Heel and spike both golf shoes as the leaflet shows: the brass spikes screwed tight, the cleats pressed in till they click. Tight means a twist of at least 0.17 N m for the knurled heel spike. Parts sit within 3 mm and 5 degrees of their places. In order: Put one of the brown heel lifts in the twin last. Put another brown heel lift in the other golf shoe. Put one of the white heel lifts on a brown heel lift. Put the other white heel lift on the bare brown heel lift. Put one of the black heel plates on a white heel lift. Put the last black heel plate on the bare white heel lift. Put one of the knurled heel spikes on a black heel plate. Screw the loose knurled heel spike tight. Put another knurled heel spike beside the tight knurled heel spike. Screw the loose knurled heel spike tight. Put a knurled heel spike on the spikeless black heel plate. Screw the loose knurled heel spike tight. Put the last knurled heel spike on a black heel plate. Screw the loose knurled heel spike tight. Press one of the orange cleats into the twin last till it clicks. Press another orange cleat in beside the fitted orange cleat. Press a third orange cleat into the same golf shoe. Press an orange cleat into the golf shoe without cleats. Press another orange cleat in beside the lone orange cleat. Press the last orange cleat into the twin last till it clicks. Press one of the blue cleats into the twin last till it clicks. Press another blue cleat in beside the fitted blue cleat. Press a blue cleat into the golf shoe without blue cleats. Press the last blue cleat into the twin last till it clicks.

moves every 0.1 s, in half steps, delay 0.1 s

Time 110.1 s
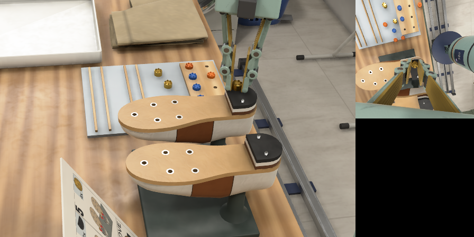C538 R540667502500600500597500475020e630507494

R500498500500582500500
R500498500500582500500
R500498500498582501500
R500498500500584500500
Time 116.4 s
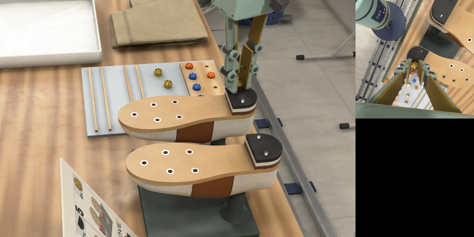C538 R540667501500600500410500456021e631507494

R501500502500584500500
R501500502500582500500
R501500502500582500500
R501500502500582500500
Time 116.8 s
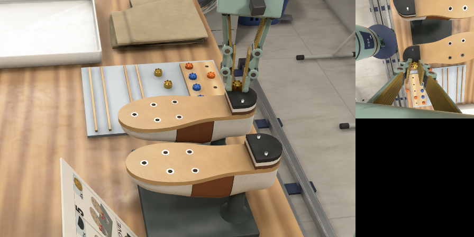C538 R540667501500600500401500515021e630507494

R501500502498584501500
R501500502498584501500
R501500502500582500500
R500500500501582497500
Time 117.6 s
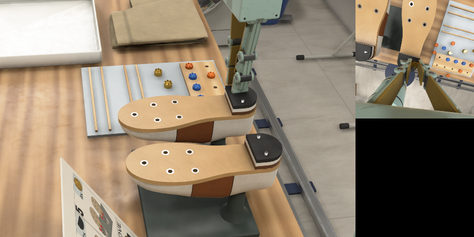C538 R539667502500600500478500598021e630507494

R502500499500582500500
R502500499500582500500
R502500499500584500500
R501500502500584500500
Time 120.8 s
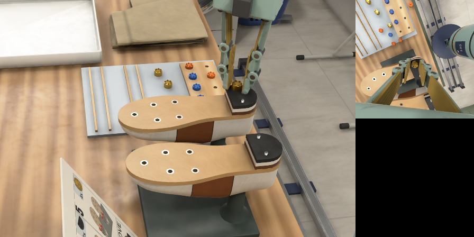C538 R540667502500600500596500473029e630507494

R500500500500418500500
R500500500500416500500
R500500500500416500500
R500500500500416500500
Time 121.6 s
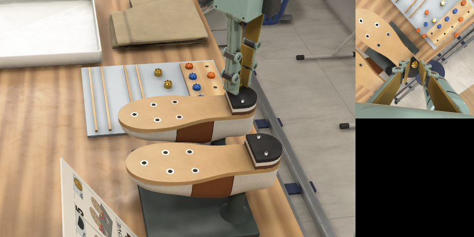C538 R540667502500600499560500580029e630507494

R500500500503416501500
R500500500500416500500
R500500500500418500500
R500500500500418500500
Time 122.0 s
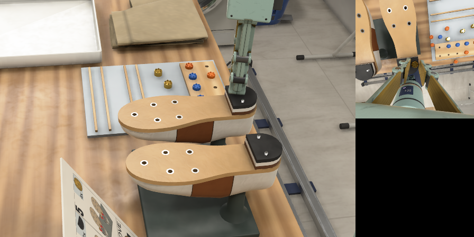C538 R540667502500600500502500600029e630507494

R502500499500416500500
R498500501500416500500
R500500500500416500500
R500500500500418500500
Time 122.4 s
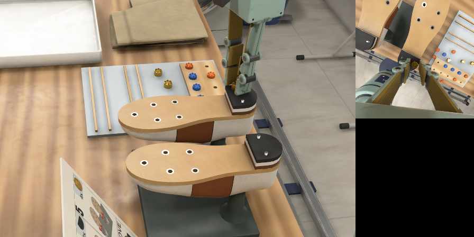C538 R540667502500600500445500583029e630507494

R501500502500416500500
R500500500500416500500
R500500500502416499500
R500500500502420499500
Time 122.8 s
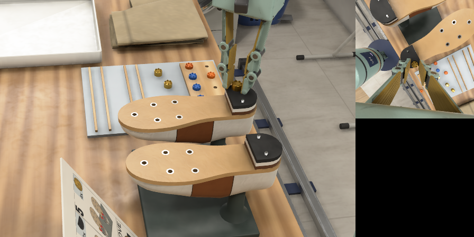C538 R540667502500600499407500537029e630507494

R500500500500448500500
hold
R500500500500498500500
R500500500500500500481
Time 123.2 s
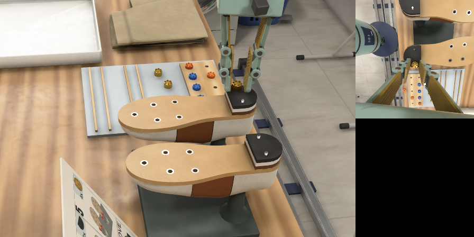C538 R540667502500600500400500499029e630507494

hold
hold
hold
hold
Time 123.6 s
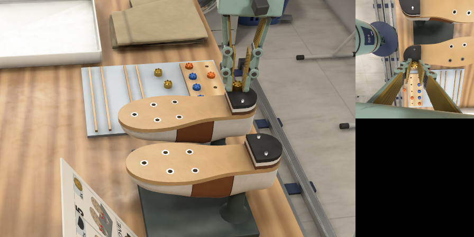C538 R540667502500600500400500499021e630507494

hold
R500500500500536500500
R500500500500570500500
R500500500500586500500
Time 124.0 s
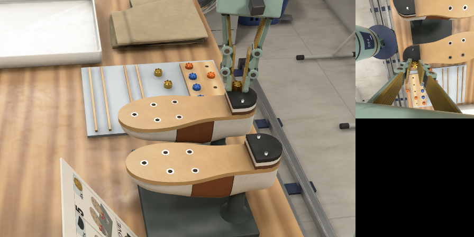C538 R540667502500600500401500516021e630507494

R500500500500586500500
R500500500500586500500
R500500500500586500500
R500500500500586500500
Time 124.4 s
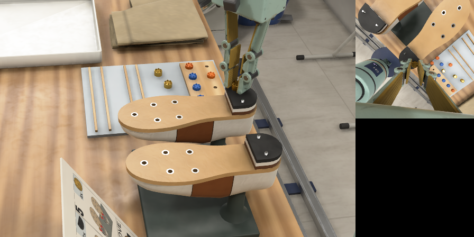C538 R540668502500600500429500570021e630507494

R500500500500586500500
R500500500500586500500
R500500500500586500500
R500500500500586500500
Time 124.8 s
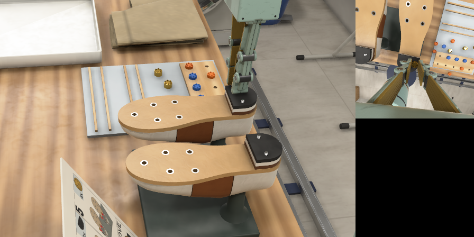C538 R540668502500600500484500599021e630507494

R500500500500586500500
R500500500500584500500
R500500500500584500500
R500500500500578500500
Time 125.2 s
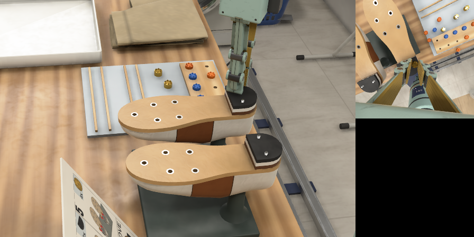C538 R540668502500600500544500590021e630507494

R500500500500566500500
R500500500500556500500
R500500500500552500500
R500500500500552500500
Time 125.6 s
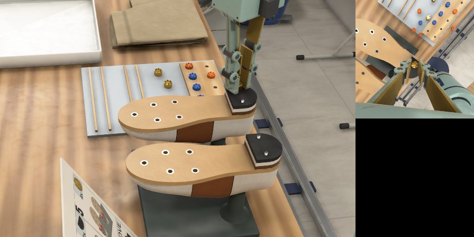C538 R540668502500600500580500560021e630507494

R500500500500552500500
R500500500500552500500
R500500500500552500500
R500500500500554500500
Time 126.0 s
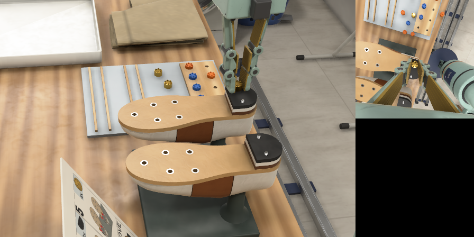C538 R540668502500600500596500527020e630507494

R500500500500554500500
R500500500500554500500
R501500502498554501500
R501500502500554500500
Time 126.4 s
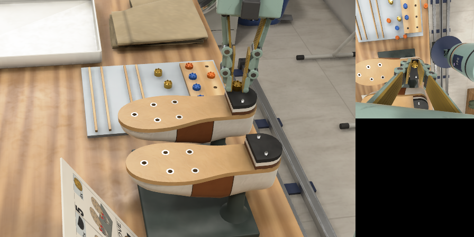C538 R540668501500600500600500490021e630508494

R500500500500554500500
R499500498500552500500
R500500500500552500500
R500500500500552500500
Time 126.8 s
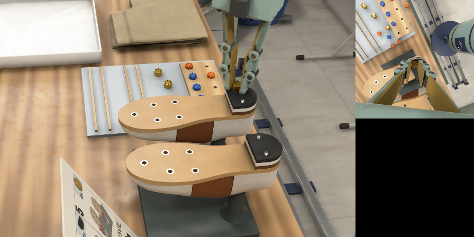C538 R540668502500600500589500454020e630508494

R500500500500552500500
R500500500500540500500
R500500500500522500500
hold
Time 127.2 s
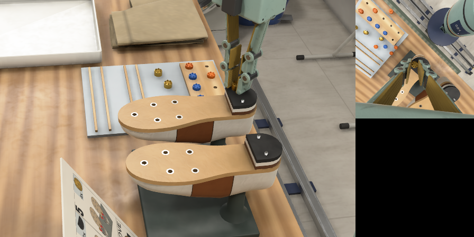C538 R540668502500600500571500429020e630508494

hold
R500500500500518500500
R500500500500534500500
R500500500500544500500
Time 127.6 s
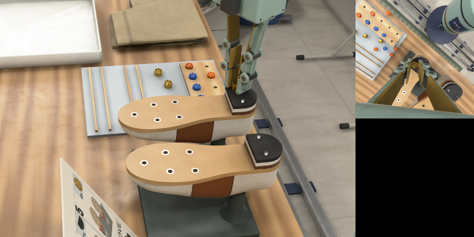C538 R540668502500600500565500424021e630508494

R500500500500542500500
R500500500500526500500
hold
hold
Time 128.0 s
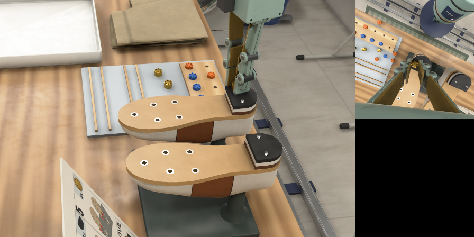C538 R540668502500600500546500411021e630508494

R500500500500502500512
hold
hold
hold
hold
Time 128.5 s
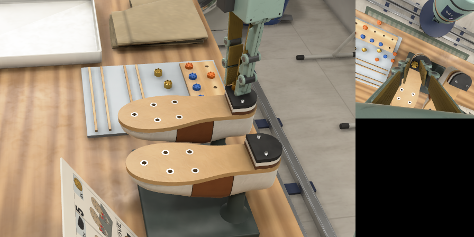C538 R540668502500600500545500411033e630508494

hold
R498468505500494500500
R494442514500486500500
R478452542501466502500
R459490570500446500500
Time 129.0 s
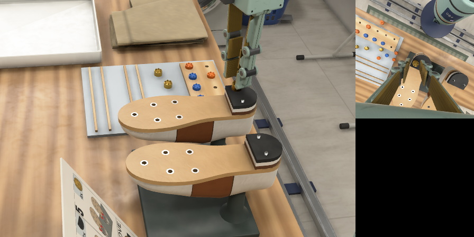C538 R539662503500600500549500413033e634507494

R451520580499434498500
R459534574502432499500
R463544565504430500500
R466546562505428502500
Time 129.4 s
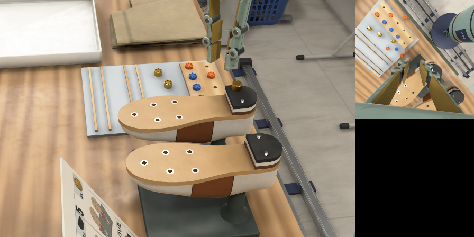C538 R531663517500600498581498441033e624509499

R467546559504426503500
R470546557504426503500
R470546555504426503500
R468544556504424503500
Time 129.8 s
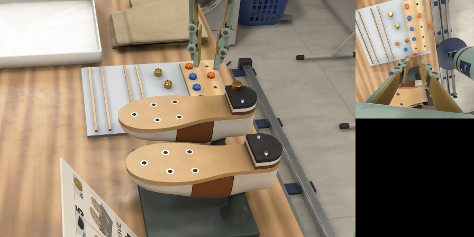C538 R524672529501600498599499489033e611512505

R468542556504424503500
R467546559504424503500
R467548559504422503500
R466548562504422503500
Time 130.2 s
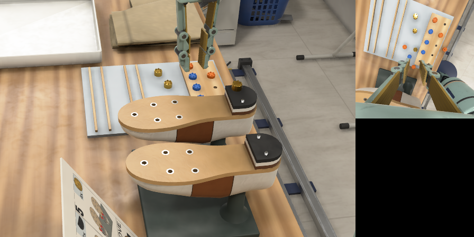C538 R518681541501600499590500543033e599517513

R465550564504424503500
R462554568504424503500
R462556568504430503500
R464556563504442503500
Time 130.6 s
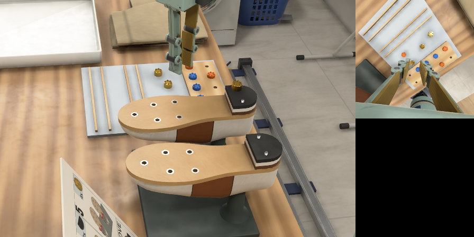C538 R511692554501600499554501584033e587524522

R472550552504456503500
R481546534504470503500
R490532516504484503500
hold
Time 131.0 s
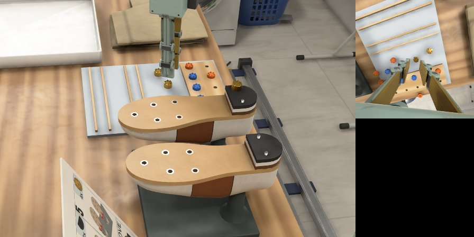C538 R505702565501600499523501597033e577532530

R498504501
hold
hold
R502512499
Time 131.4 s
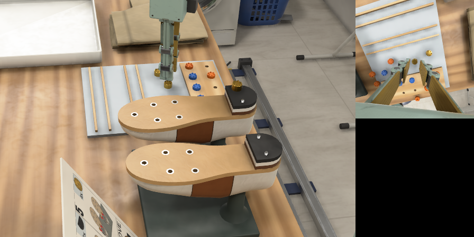C538 R504704565500600500521500598033e576532531

R503526501
R501534502
R500532500
R500524500
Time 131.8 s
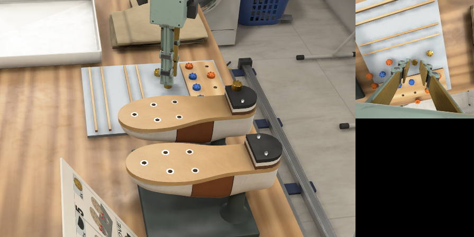C538 R504709565500600500521500598033e573534532

R500518500
R500510500
R500506500
hold
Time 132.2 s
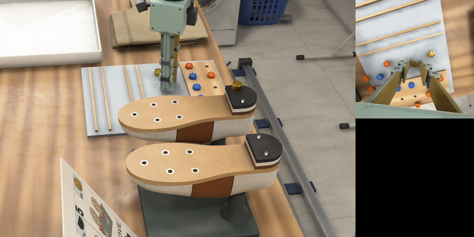C538 R504712565500600500521500598033e571536533

hold
R500500500500500500477
hold
hold
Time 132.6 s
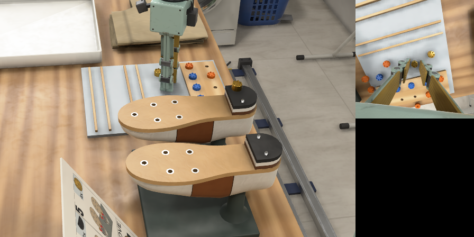C538 R505713565500600500521500598028e571536533

hold
hold
hold
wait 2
R502470495500494500500
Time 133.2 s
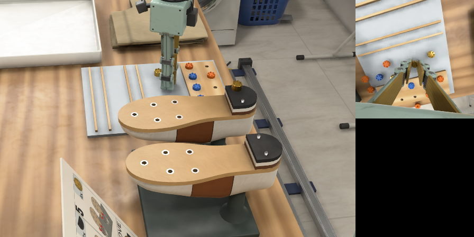C538 R504713565500600500521500598020e571536533

R507440487500484500500
R521418461500460500500
R530420438500436500500
R539426420499420498500
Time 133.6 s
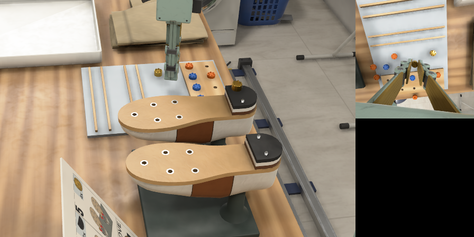C538 R507701560499600501502499600020e578530528

R539434422499414498500
R537446426498410496500
R535450431497412495500
R532452435496412496500
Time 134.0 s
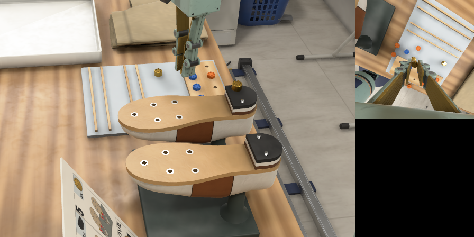C538 R515688545498600502443497582020e593520516

R530452436496412496500
R531454437496410497500
R531454437498410496500
R532454439498412496500
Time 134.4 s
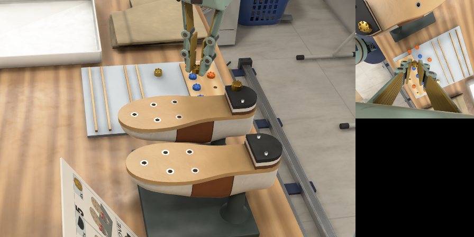C538 R521678532499600501405498532020e605515507

R531454437496412497500
R531454437496410497500
R532454435496410497500
R533452432498412496500
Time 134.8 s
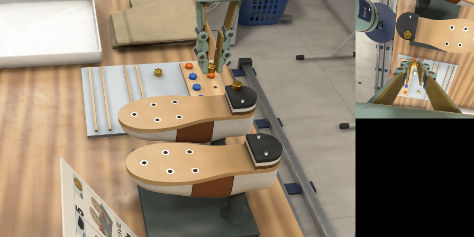C538 R528668519499600501405499469020e617510500

R535454427496412497500
R540462420496414497500
R544476413496418497500
R541498417496430497500
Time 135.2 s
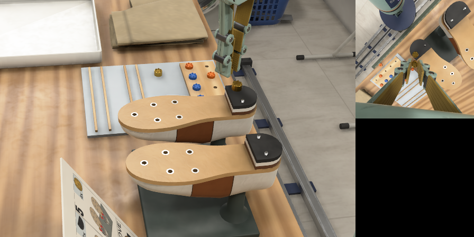C538 R535660503498600502441501419020e631507494

R536516428496446496500
R522528454494468496500
R511530477494484496500
R503520492495494498500
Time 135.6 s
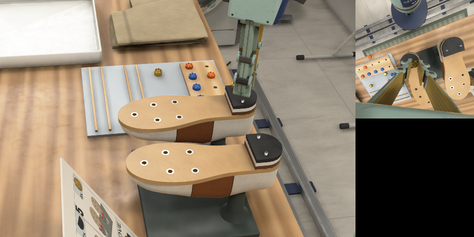C538 R542663491499600502471502404020e636507491

hold
hold
hold
R500502500
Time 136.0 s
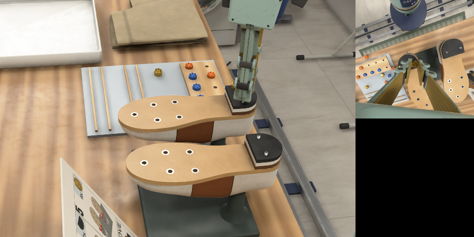C538 R542664490500600500472500404020e635507491

R500504500
R498506501
R500508500
R500510500
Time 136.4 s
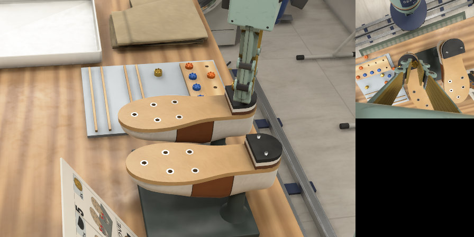C538 R542665490500600500472500404020e634507491

R500510500
R498510501
R500506500
R500500500
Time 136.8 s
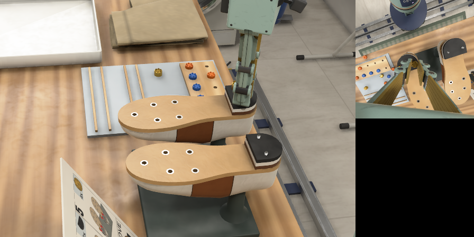C538 R542667490500600500472500404020e632507491

hold
hold
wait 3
R500500500500534500500
R500500500500568500500
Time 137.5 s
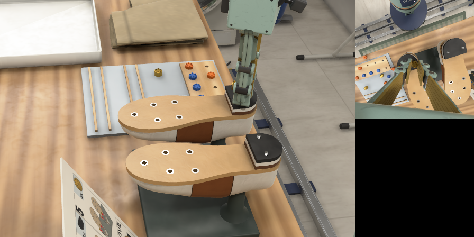C538 R542667490500600500472500404020e632507491

R500500500500586500500
R500500500500586500500
R500500500500586500500
R500500500500586500500
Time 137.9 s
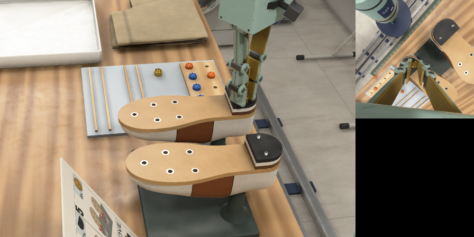C538 R542667490500600500426500432020e632507491

R500500500500586500500
R500500500500584500500
R500500500500584500500
R500500500500584500500
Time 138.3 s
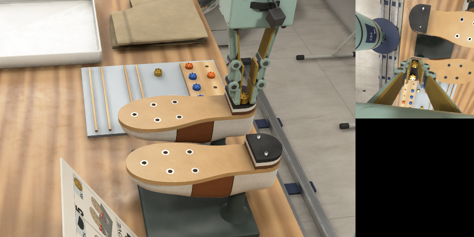C538 R542667490500600500401500488020e633507491

R500500500500584500500
R500500500500582500500
R500500500500582500500
R500500500500584500500
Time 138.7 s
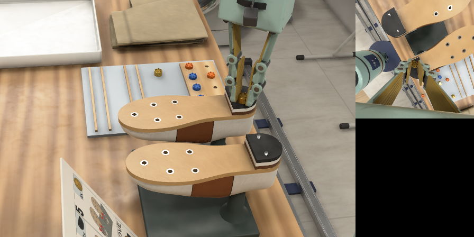C538 R542667490500600500412500547020e633507491

R500500500500584500500
R500500500500582500500
R500500500500582500500
R500500500500584500500
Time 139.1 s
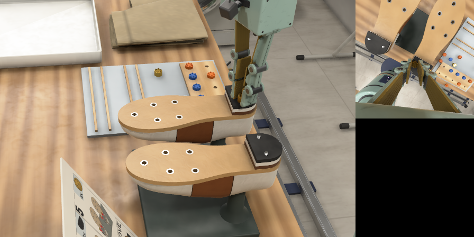C538 R542667490500600500454500589020e633507491

R500500500500584500500
R500500500500584500500
R500500500500582500500
R500500500500582500500
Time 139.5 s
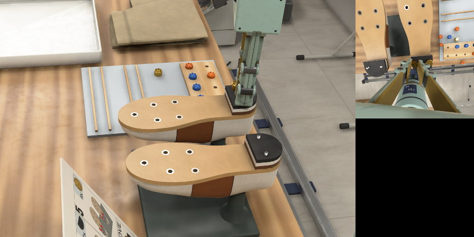C538 R542667490500600500513500599020e633507491

R500500500500582500500
R500500500500584500500
R500500500500582500500
R500500500500582500500
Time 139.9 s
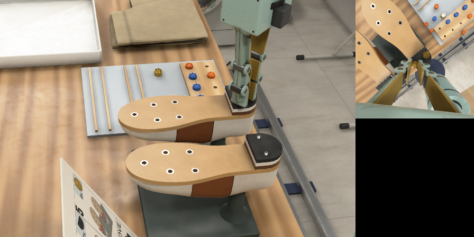C538 R542667490500600500567500575020e633507491

R500500500500582500500
R501500502500584500500
R501500502500584500500
R501500502500584500500
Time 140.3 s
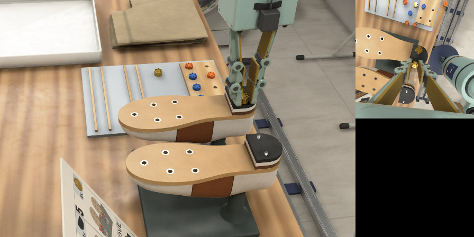C538 R542667490500600500597500524020e632507491

R501500502500582500500
R501500502500582500500
R501500502500584500500
R501500502500586500500
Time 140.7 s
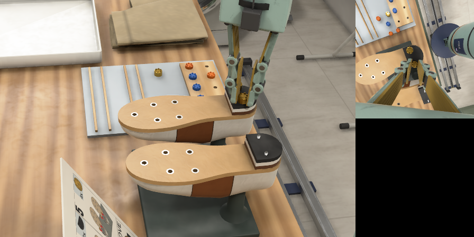C538 R542667490500600500594500465020e632507491

R501500502500586500500
R501500502500586500500
R501502502500586500510
R501500502500562500509
